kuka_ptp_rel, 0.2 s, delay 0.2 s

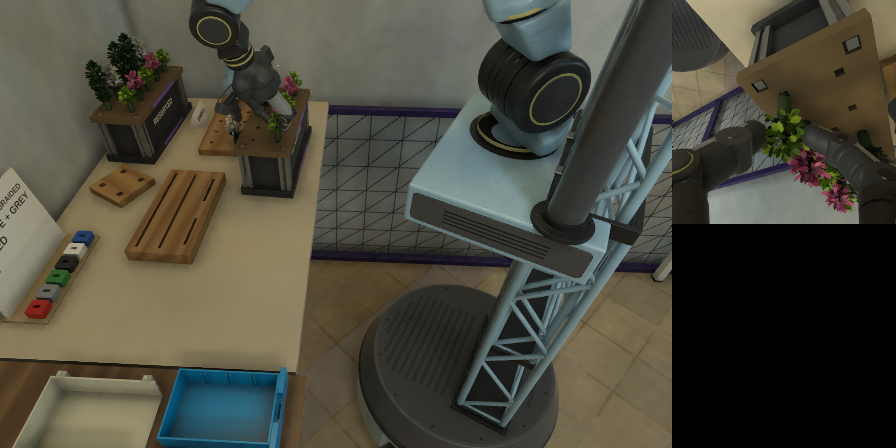R joints -46 26 -27 122 -13 46 38, 543 98 1000, -4 -40 -92, 99 -14 2, 28, tips 0 -26 175, 30 94 176, 0 25 178, -30 95 176. Torso joints 527. Base. Camera 1 778 1521, 35 -62 -70, -87 -49 0

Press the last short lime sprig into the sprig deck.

GRIP(13.1)
